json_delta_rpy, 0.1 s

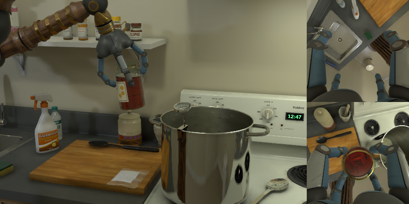R 601 -402 395, 33 -25 -91, -84 -52 -16, 93, tips 0 -55 179, 60 1 178, 0 57 179, -54 0 178. L 589 201 544, 0 0 -100, 0 -100 0, 195, tips 0 110 179, 110 0 179, 0 -110 179, -110 0 179. Camera -671 -892 651, 92 29 -25, 29 -96 -1

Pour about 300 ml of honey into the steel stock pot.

{"right": {"position": {"x": -3.7, "y": -20.9, "z": 10.1}, "rotation": {"roll": -2.0, "pitch": 1.4, "yaw": -1.6}, "grip": 0.40}, "left": {"position": {"x": 0.0, "y": 0.1, "z": 0.0}}}
